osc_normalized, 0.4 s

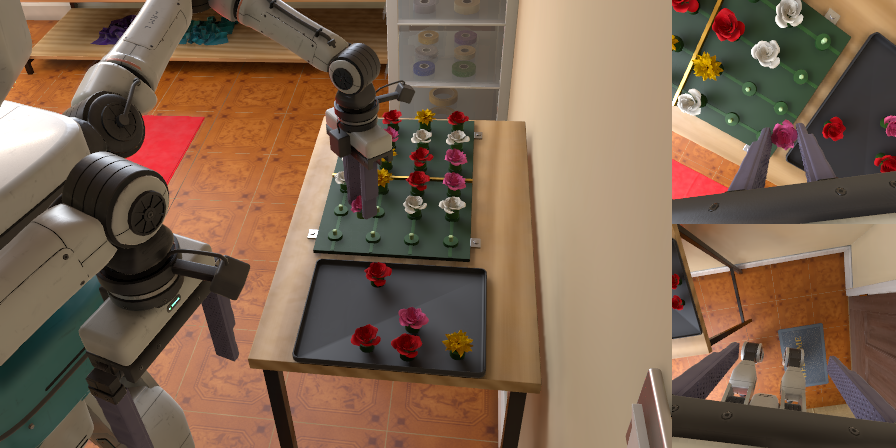R 371 -33 301, 0 0 -100, 0 -100 0, 128. L 295 520 103, 0 -1 -100, 84 -53 1, 36. Base. Camera 730 -324 889, -38 65 -66, 89 44 -7

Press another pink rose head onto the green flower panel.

[0.000, 0.000, 0.000, 0.000, 0.000, 0.000, -1.00, -0.063, 0.455, -0.119, 0.000, 0.000, 0.000, 0.52, 0.000, 0.000, 0.000]
